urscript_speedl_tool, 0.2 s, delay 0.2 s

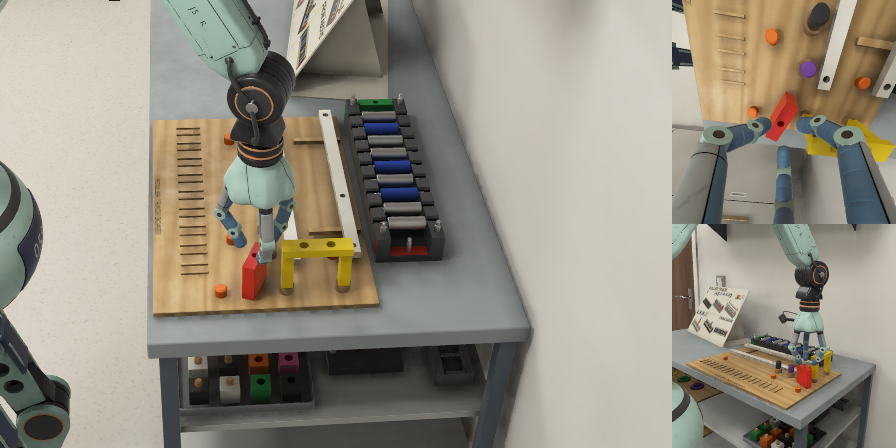R -47 996 1180, 0 100 0, 97 0 -26, 34, tips 0 -25 147, 22 12 147, -22 13 147. Base. Camera 1951, 4 63 78, 100 -6 0

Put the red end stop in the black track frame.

speedl(in_tool([0.003, -0.003, 0.063, 0.00, 0.00, 0.00]), a=5)
rq_move(178)
set_thumb([0.000, -0.026, 0.000])
set_index([0.021, 0.017, 0.003])
set_middle([-0.020, 0.010, 0.000])
set_base([0.000, 0.000, 0.00])
